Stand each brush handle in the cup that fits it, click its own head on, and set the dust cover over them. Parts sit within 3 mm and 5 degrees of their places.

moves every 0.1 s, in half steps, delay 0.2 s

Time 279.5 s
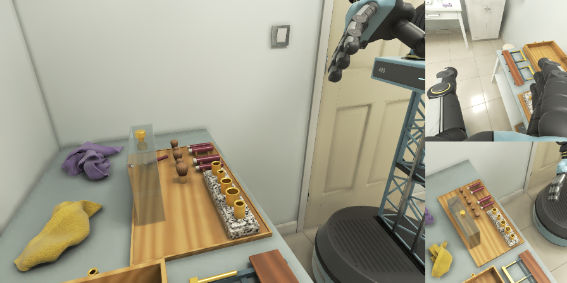C523 R574518362487556418401489508152t500408676i530590678m500590678r470590678e637385459

hold
B505500500
B518500500
B533500500
B542500500
B540500500
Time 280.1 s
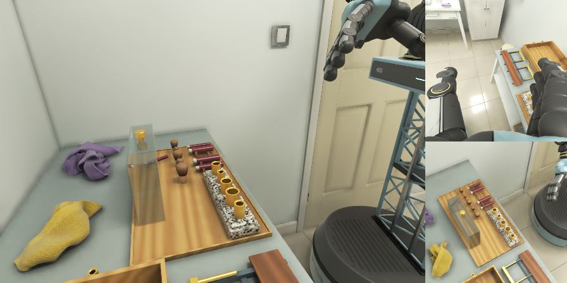C523 R567518362487556418401489508152t500408676i530590678m500590678r470590678e630385459

B528500500
hold
hold
hold
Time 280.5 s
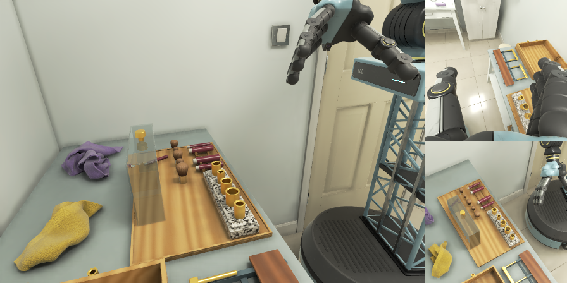C523 R554519362488556418401489508152t500408676i530590678m500590678r470590678e618385459

hold
hold
hold
hold
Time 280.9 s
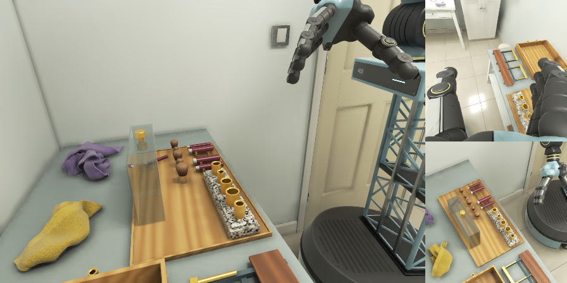C523 R555518362487556418401489508152t500408676i530590678m500590678r470590678e618385459

Ri500504499r500504499
Ri500514494r500514494
Ri500522488r500522488
Ri500520488r500520488
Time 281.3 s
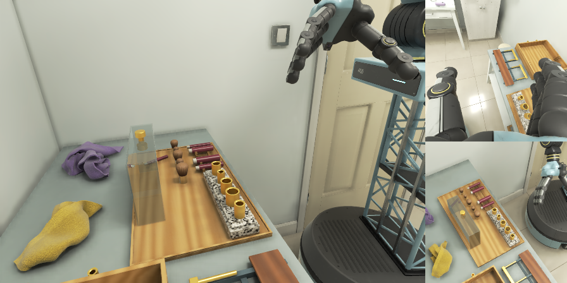C523 R555518362487556418401489508152t500408676i530595677m500590678r470595677e618385459

Ri500516489r500516489
Ri500514489r500514489
Ri500511491r500511491
hold
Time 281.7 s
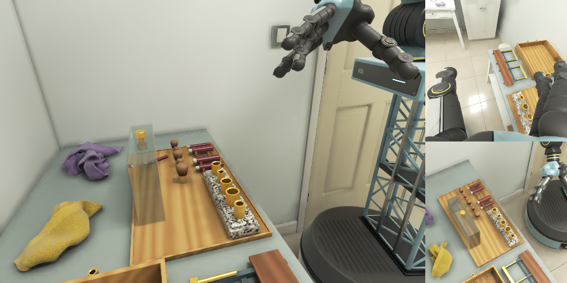C523 R555518362487556418401489508152t500407676i530618663m500590678r470618663e618385459

Rt500501500
R491502503500506500500t500504500m500496500
R476504503500512500500t500507500m500493500
R461508507499520497500t500510500m500490500
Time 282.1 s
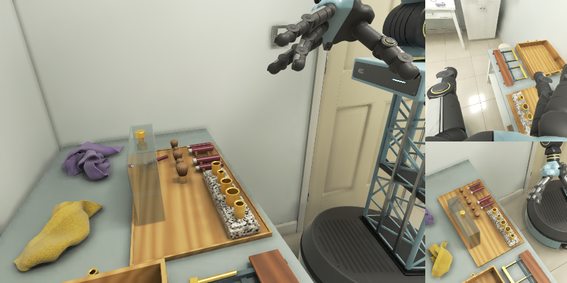C523 R554519363486556418401489509152t500409676i530625657m500589678r470625657e618385459

R448510508499526497500t500511500m500490500
R436512512498532499500t500510499m500490499
R426514515500536500500t500508499m500490499
R417518518500538500500t500506500m500490500
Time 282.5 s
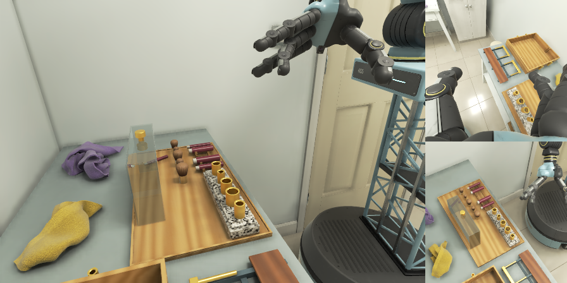C523 R544521364473556422404491527131t500421676i530625657m500576679r470625657e615386458

R413518520498540499500t500506500m500489500
R411520523498540499500t500507500m500489500
R411520526499540497500t500508500m500488500
R411520526498538499500t500508500m500489500
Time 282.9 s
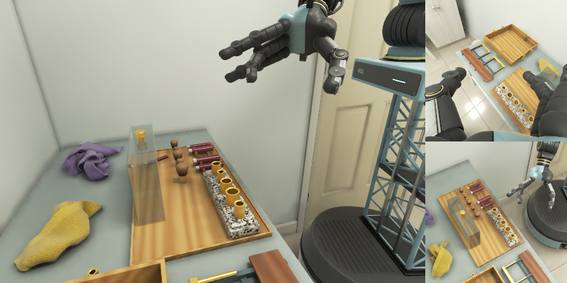C523 R523525369451556433417493555108t500430676i530625657m500561678r470625657e609389454

R413522527500536500500t500508500m500488500
R427518525500530500500t500508500m500488500
R446512518500522500500t500509500m500488500
R460510516500518500500t500509500m500488500
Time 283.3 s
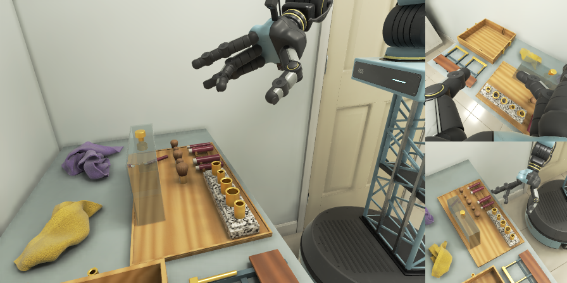C523 R508529374439557444430495571089t500437676i530625657m500549678r470625657e603393447

R461510514499516502500t500510500m500488500e500512454
R462510513500514500500t500509500m500488500e508512435
R463510511500514500500t500509500m500489500e511514428
R459510513500516500500t500510500m500495500e511518428
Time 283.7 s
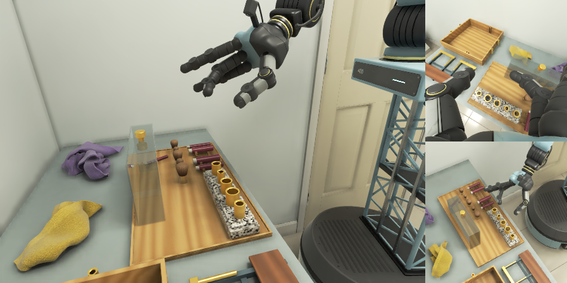C523 R499532377434557451438495578064t500447676i530625657m500535678r470625657e602396439

R460512516500518500500t500511500m500496500e511522428
R458512515500518500500t500512500e511524425
R451512517500520500500t500512499e509532416
R442516521500522500500t500504500m500499500e509542406
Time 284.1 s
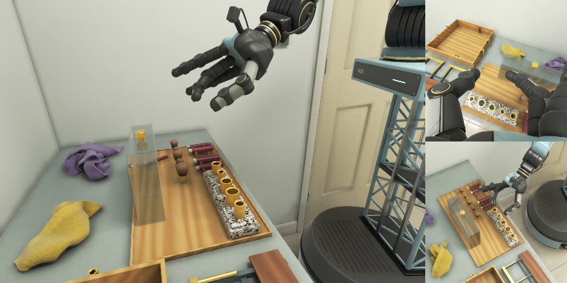C523 R490534380429557459447496585047t500458676i530625657m500528678r470625657e604400424

R436518522500524500500t500506498i500497502m500490497r500497502e508552401
R427520525500528500500t500502500i500501500m500501500r500501500e504566393
R419524529500534500500t500505500m500502501e501578389
R421526530500536500500i500502499r500502499e503588387
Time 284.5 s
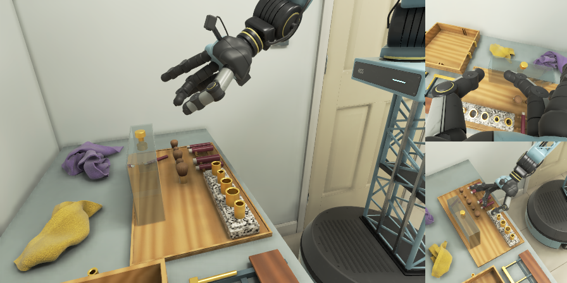C523 R477537385423557471462497593034t500465675i530623658m500523677r470623658e604410405

R428524530500538500500t500502499m500497499e504592393
R441520532499542502500t500502500m500501500e510596398
R452522535497544501500e515596405
R462526530499540502500e510592419
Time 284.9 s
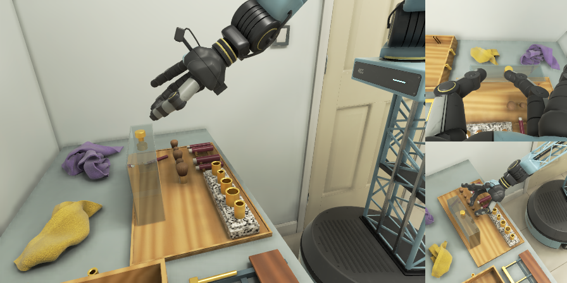C523 R461542392419558491488499599034t500469675i530625657m500525678r470625657e604427386

R467528526499534502500e501582440
R476536520499524502500
R481538514502514501500
R489526505
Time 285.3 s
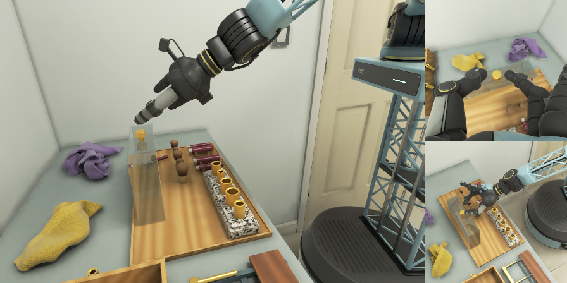C523 R454548397419558509512500599035t500470676i530625657m500528678r470625657e604443374

hold
hold
hold
hold
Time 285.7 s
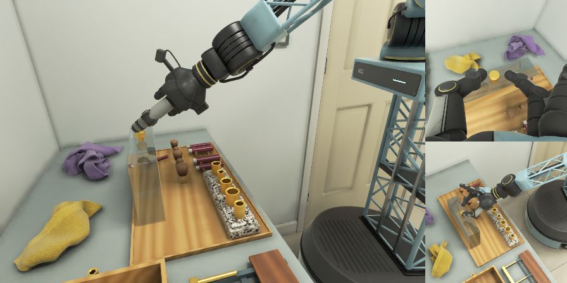C523 R453551398419557512514500599035t500470676i530625657m500528678r470625657e603447372

R499502497498500499500
R499504494e499504497
R495512497
R494520498
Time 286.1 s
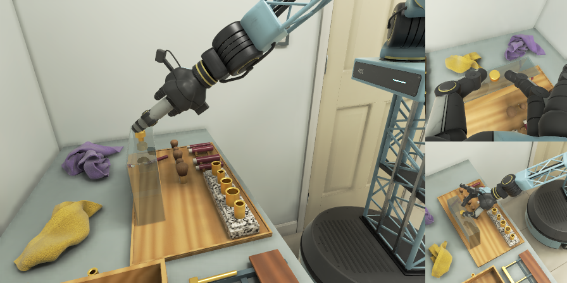C523 R453552397419558512514500599035t500470676i530625657m500528678r470625657e602447372

R492524502
R491522503e492528490
R493518503e495526489
R496514502e496520492
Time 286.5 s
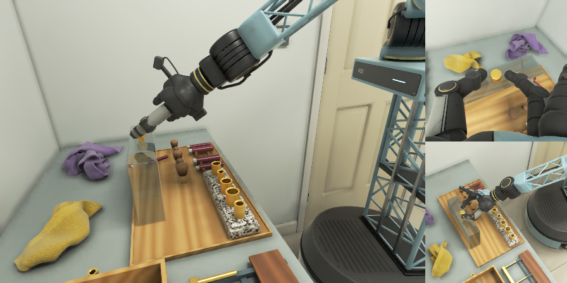C523 R451557397419558512514500599035t500470676i530625657m500528678r470625657e601452370

R497506501e498510496
hold
hold
hold
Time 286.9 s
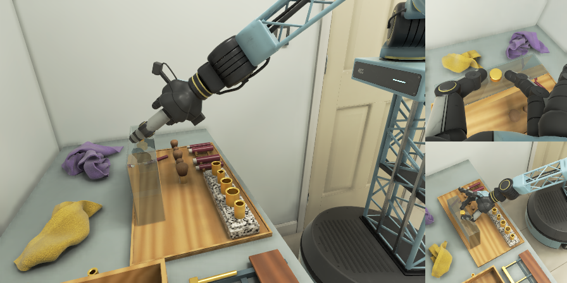C523 R450558397419558512514500599035t500470676i530625657m500528678r470625657e600455369

R501502503t500503500m500496500
R501504503t500505500m500495500
Rm500495500
Rt500505500m500495500
Rt500504500m500495500
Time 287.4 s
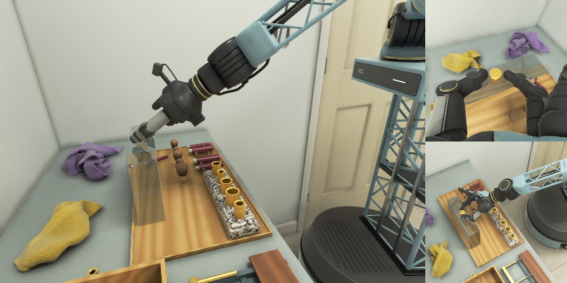C523 R450558398419558512514500599026t500474676i530625657m500523678r470625657e600455369

Rt500499500m500495500
Rt500502500m500496499
Rt500508497i500497503m500488495r500497503
Rt500515495i500493506m500480492r500493506
Rt500516494i500492507m500478490r500492507
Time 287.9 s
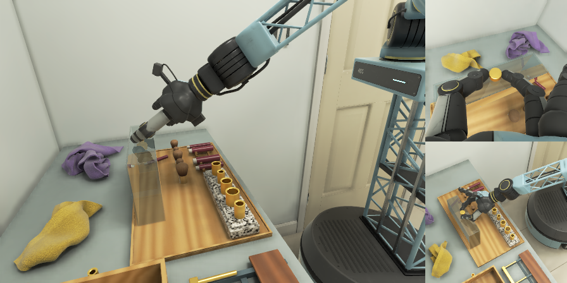C523 R450558398419558512514500599022t500475676i530624657m500520678r470624657e600455369

Ri500492506m500478491r500492506
Rt500515495i500492506r500492506
Ri500492506r500492506
R502496501i500492505r500492505
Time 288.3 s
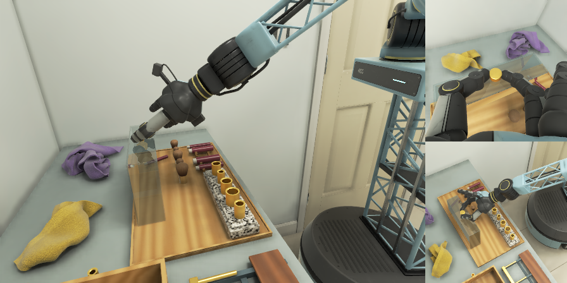C523 R450559398419558512514500599020t500476675i530614666m500519678r470614666e600455369

R502476501i500493505r500493505e510490500
R502456494
R510454465i500496502r500496502
R515472440i500501499m500477490r500501499e531486490
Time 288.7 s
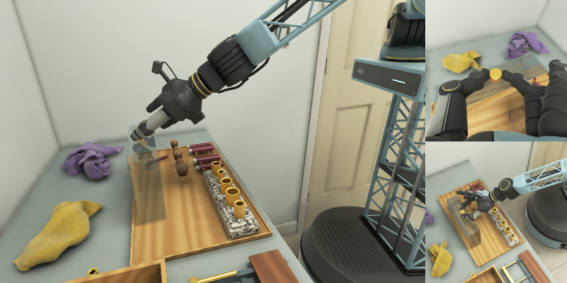C523 R451555397419558512514500599020t500477675i530607671m500519678r470607671e601453369

R513508446502498501500i500502499r500502499e524522475
R508534471i500498501r500498501e511542474
R501530496500500500500e503534482
Ri500498501r500498501e500514493
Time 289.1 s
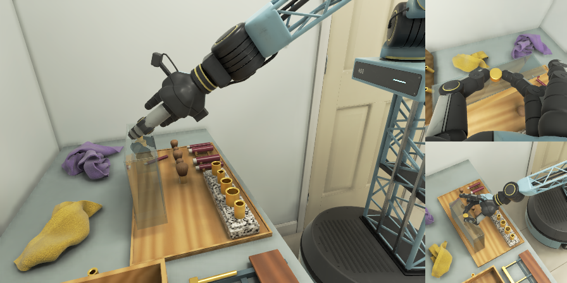C523 R453555387419557511513499599019t500477675i530607671m500519678r470607671e606454366

Ri500498501r500498501
hold
hold
hold
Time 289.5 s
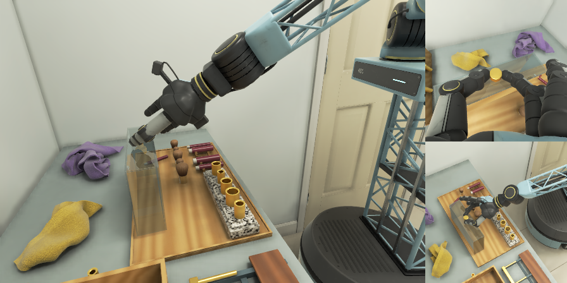C523 R453556387419557511514500599019t500477675i530602673m500519678r470602673e606456365

R502496501i500498501r500498501
hold
R502496501
hold
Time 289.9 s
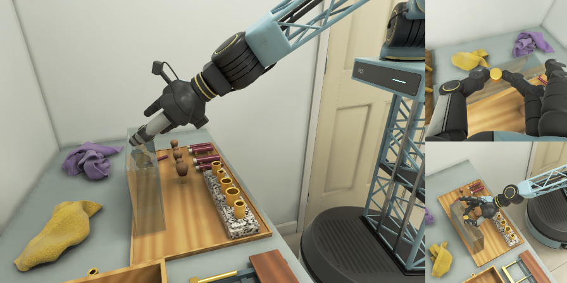C523 R453556387419557511514500599019t500477675i530601674m500519678r470601674e606456365

hold
hold
R500500500
R500504500
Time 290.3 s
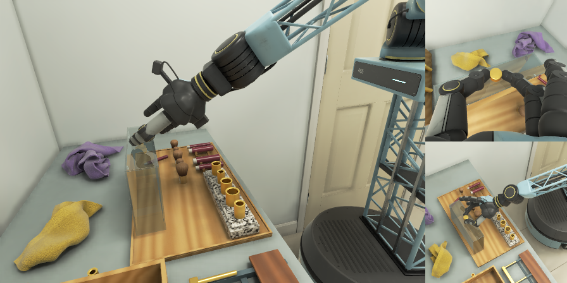C523 R453556388419557511514500599019t500477675i530600674m500519678r470600674e606456365

R500508500499502502500
R500508500
R500506500
R502506501
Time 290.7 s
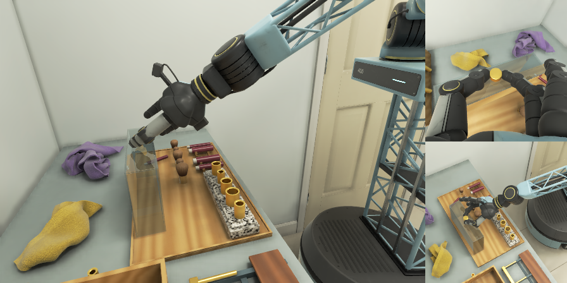C523 R453558387419557512514500599019t500477675i530600674m500519678r470600674e606459364

R502508501
R502498501
hold
hold
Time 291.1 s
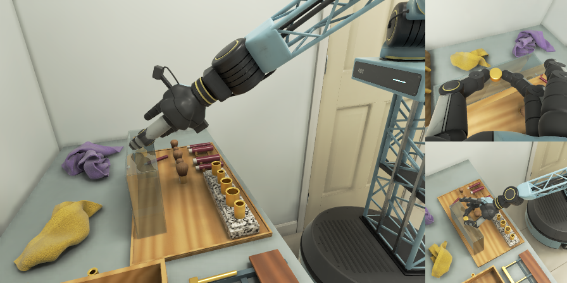C523 R453558387419557512514500599019t500477675i530600674m500519678r470600674e606460364

hold
R500498500
hold
R500500500t500513495i500499500m500480492r500499500
Rt500505498m500492497
R502504501t500499500i500501500m500500501r500501500
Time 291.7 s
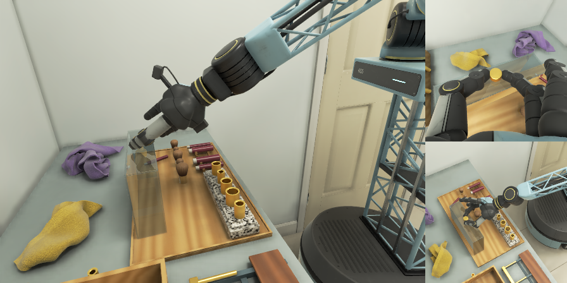C523 R452558387419557512514500599020t500477675i530599675m500519678r470599675e606459364

Ri500501500m500501500r500501500
hold
Rt500499500m500501499
Rt500498500m500502500
Rt500494500i500506497m500507500r500506497
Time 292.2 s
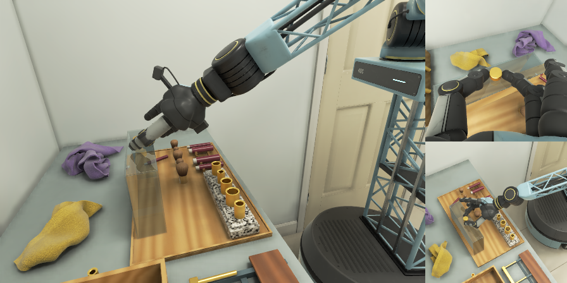C523 R452559387419557512514500599024t500474676i530600674m500522678r470600674e606460363

Rt500494500i500513492m500506500r500513492
Rt500496500i500512492r500512492
R503492499t500499500i500515488r500515488
R508474498t500501500i500513489r500513489
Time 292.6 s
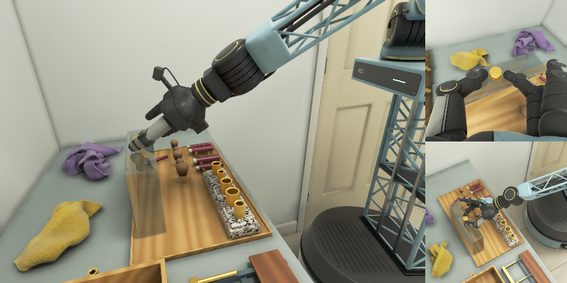C523 R453559387419557512514500599034t500470676i530609669m500527678r470609669e606460363

R514458500499498497500i500511491r500511491
R518450505499496494500i500510492r500510492
R513460516500494490500
R501490530500488486500i500505496r500507493
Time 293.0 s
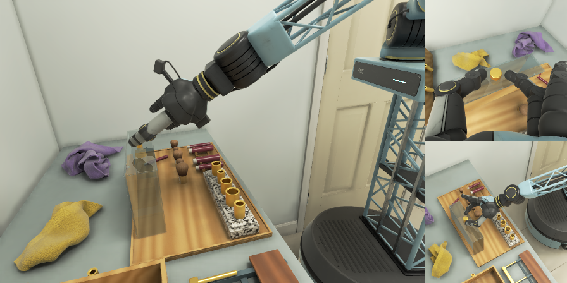C523 R455553387419558511513500599035t500470676i530617663m500528678r470617663e607450367

R493510531500488486500i500504496r500504496
R494512520500492490500r500504497
R499504504i500502498r500505496
Rr500503497
